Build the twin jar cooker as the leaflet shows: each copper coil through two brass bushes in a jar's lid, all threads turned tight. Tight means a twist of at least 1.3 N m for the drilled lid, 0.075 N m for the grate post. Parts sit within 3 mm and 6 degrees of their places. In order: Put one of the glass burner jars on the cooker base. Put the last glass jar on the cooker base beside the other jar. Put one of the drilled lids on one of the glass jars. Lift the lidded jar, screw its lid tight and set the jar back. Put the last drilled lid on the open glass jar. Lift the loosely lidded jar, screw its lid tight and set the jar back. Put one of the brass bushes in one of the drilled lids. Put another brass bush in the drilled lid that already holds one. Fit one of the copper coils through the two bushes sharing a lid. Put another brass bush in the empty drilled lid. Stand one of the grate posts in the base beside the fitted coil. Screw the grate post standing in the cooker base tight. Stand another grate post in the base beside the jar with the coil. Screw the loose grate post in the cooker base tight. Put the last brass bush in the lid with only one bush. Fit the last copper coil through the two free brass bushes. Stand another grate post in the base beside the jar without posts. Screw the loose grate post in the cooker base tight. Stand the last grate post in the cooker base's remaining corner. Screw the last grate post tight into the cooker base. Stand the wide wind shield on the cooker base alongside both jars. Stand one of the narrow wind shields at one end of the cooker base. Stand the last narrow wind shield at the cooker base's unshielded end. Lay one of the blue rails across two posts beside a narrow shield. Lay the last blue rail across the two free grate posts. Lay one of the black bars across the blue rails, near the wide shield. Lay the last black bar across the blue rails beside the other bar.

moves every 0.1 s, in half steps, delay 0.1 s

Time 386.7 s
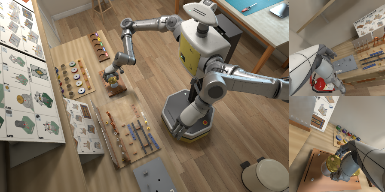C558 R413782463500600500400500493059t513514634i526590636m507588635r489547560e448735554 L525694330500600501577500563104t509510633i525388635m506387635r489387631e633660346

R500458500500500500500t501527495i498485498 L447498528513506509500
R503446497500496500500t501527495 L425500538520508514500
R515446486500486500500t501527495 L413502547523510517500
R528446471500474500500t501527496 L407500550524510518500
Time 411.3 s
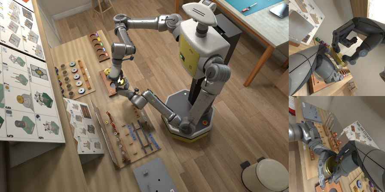C558 R436749432501600507457507410009t516528622i521560621m507547572r489545564e440714538 L435759445487505599599500513020t514479634i524435630m503449628r488442627e544785363

R507512498500514500500t501512498i498501500m500501498r500501498
hold
Rt501513498i499500500m500501498r500501498
R508514497
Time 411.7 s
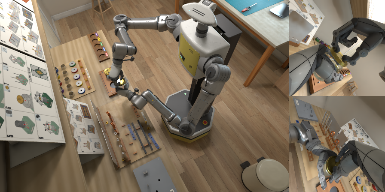C558 R435749432501600507452507412010t516529622i520561621m507548570r489546562e440714538 L435759444487505599599500513020t514479634i524435630m504449628r488442627e544785363

R508516494502504501500
R509516492504506501500
R509516492502512501500
R509514492500520503500
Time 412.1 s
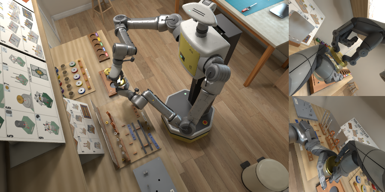C558 R435749432501600509451508413010t516528622i520560621m507549569r489547561e439714536 L435759444486505599599500514020t514479634i524435630m504449628r488442627e544786364

R510514495499526502500
R511514496499526502500
R511516496499526502500t501513498m500500499r500500499
R512516495500524503500e497506476
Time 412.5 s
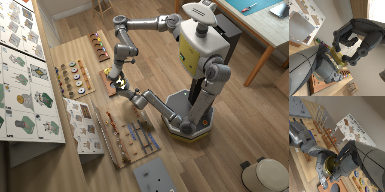C558 R435749432501600508439507421009t516529622i520558620m507549569r489547561e439714534 L435759444485505599599501515020t514479634i524436630m504449628r488443627e545786364

Rt501509499i499504503r499500500
R512514492500508500500m500499502r500499502
hold
Rm500499503r500499503
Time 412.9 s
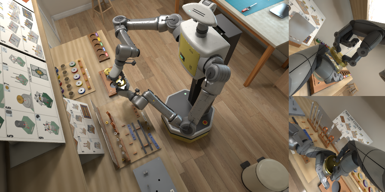C558 R435749432501600509433507426007t516530622i520558619m507548569r489546561e439713534 L435759443485504599599501515020t514479634i524436630m504449628r488443627e545786364

R514514493499506502500
R514514493499514502500
R514514493500522503500
R512514492500526503500
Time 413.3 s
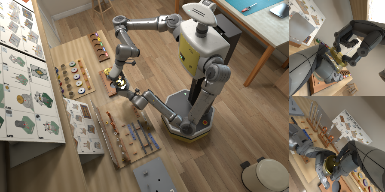C558 R435749432501600509430507429007t516530622i520558619m507547571r489545564e439713533 L435759443485504599599501515020t514479634i524436630m504449628r488443627e545786364

R512514492500528503500
R512516492500530503500 L495490515
R512516492499530504500t501510498i499503502m500501500r500500499
R512514492500524503500
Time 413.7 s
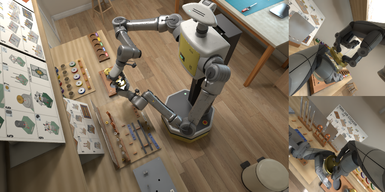C558 R435749432501600509422507438007t516530622i520558619m507547571r489545564e438714530 L435759443487504599599501513020t514479634i524436630m504449628r488443627e545785363

Rt501511498i499502501m500501498r500501498
R512514492499510502500
hold
Rt501510498m500500498r500500498
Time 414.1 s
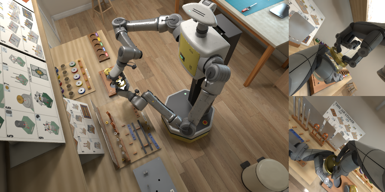C558 R435749432501600508418506443007t516531622i520559619m507548570r489546562e438714529 L435759443487503599599502513020t514479634i524436630m504449628r488443627e544785362

hold
R513516488502510501500
R513516485503510503500
R513516485503516503500
